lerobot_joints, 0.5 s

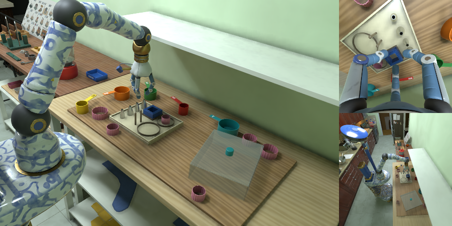R joints 3 24 6 93 -2 63 -27, 532 12 1002, -1 0 -100, 87 50 0, 39, tips 0 -28 147, 24 13 147, -23 14 146. Torso joints 517. Base. Camera -218 -804 1585, 65 55 -52, 68 -73 6
{"j1.pos": 3.1, "j2.pos": 24.0, "j3.pos": 5.9, "j4.pos": 93.5, "j5.pos": -2.4, "j6.pos": 63.0, "j7.pos": -26.5, "grip.pos": 27, "thumb_x.pos": 0.0, "thumb_y.pos": -27.7, "thumb_z.pos": 147.0, "index_x.pos": 23.8, "index_y.pos": 13.4, "index_z.pos": 146.7, "middle_x.pos": -23.4, "middle_y.pos": 13.8, "middle_z.pos": 146.4, "t1.pos": 516.8, "forward.pos": 0.0, "left.pos": 0.0, "turn_left.pos": 0.0}

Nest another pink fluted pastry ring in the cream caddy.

{"j1.pos": 3.2, "j2.pos": 24.0, "j3.pos": 5.9, "j4.pos": 93.5, "j5.pos": -2.4, "j6.pos": 63.0, "j7.pos": -26.6, "grip.pos": 27, "thumb_x.pos": 0.0, "thumb_y.pos": -27.7, "thumb_z.pos": 147.1, "index_x.pos": 23.7, "index_y.pos": 13.4, "index_z.pos": 146.8, "middle_x.pos": -23.5, "middle_y.pos": 14.0, "middle_z.pos": 146.3, "t1.pos": 516.8, "forward.pos": 0.0, "left.pos": -33.9, "turn_left.pos": 0.0}
